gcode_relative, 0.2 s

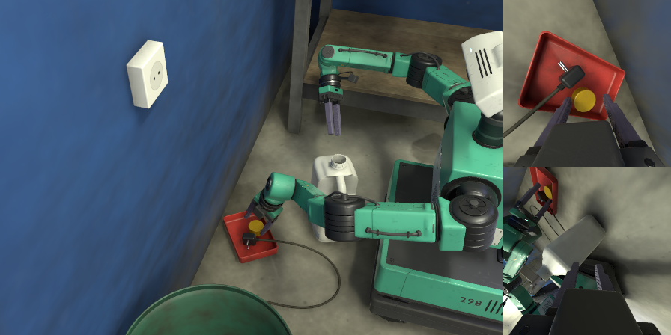R 410 -305 210, -29 71 -64, -49 -68 -54, 30. L 580 -8 43, 33 -14 -93, 84 -41 36, 57. Camera 297 975 1250, 21 -69 -69, -96 -29 0

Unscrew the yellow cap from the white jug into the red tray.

T2 G91 G1 X-0.2 Y0.4 Z31.3 A0.0 B0.0 C0.0 S80.0
